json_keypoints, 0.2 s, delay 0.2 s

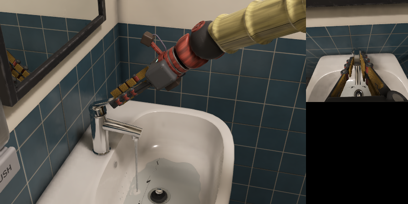R 380 652 1011, 0 76 -65, 100 0 1, 22. Camera -361 375 1494, 82 21 -53, 25 -97 0
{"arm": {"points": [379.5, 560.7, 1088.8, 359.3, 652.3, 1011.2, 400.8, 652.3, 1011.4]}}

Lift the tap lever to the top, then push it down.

{"arm": {"points": [379.7, 539.8, 1053.9, 369.0, 643.4, 993.5, 389.0, 643.5, 993.5]}}
